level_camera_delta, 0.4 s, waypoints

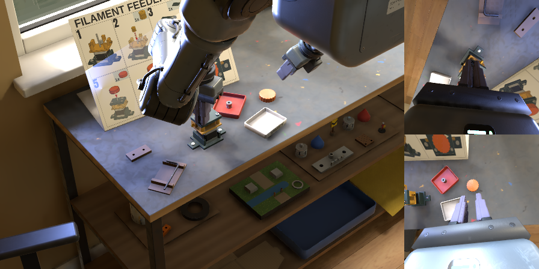R 199 1023 1424, -36 84 40, 74 0 67, 22. L -21 1056 1280, 1 100 0, -87 1 48, 6. Base. Camera 1148, -1 66 76, 100 2 0

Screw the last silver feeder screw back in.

R500500500 L499500500500607501494 B500500500
